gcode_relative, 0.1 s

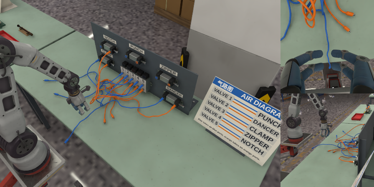R 623 26 113, 3 0 -100, -8 -100 0, 18, tips 18 -17 130, 18 17 131, -18 17 131, -18 -17 130. Base. Camera 278 -740 1089, 50 45 -74, 65 -76 -2

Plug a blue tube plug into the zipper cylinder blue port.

G91 G1 X-0.5 Y-0.9 Z-23.2 A-0.3 B-0.6 C-1.7 S18.4
